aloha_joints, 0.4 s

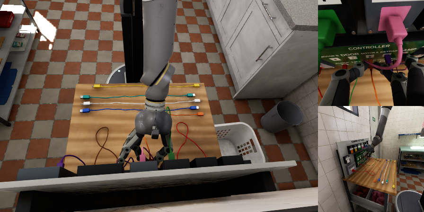R joints 7 57 4 106 20 -32 92, 742 -61 959, 68 -11 -73, -20 -98 -3, 10, tips 0 -18 176, 30 94 176, 0 15 178, -30 94 177. Torso joints 965. Camera 862 -120 1565, -45 17 -88, 16 98 11
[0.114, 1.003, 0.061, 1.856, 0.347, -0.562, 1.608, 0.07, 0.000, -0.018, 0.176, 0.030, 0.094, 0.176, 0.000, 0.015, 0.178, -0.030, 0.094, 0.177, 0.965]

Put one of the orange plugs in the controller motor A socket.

[0.107, 1.017, 0.053, 1.822, 0.343, -0.537, 1.603, 0.00, 0.000, -0.006, 0.172, 0.030, 0.094, 0.177, 0.000, -0.002, 0.171, -0.030, 0.094, 0.176, 0.967]
